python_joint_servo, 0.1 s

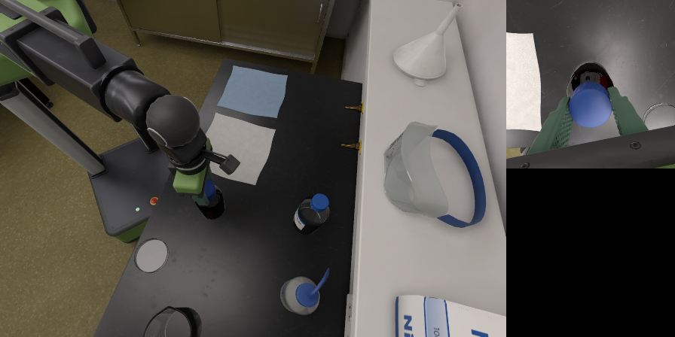R joints -26 156 1 -90 152, 659 298 162, 0 1 -100, 81 -59 0, 45. Torso joints 819. Camera 907 277 696, -40 25 -88, 51 86 1
arm.servo_j([-0.451, 0.156, 0.009, -1.563, 2.650])
arm.gripper.move(0.045)
torso.move(0.819)

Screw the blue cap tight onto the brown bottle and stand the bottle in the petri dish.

arm.servo_j([-0.347, 0.139, 0.006, -1.571, 2.651])
arm.gripper.move(0.031)
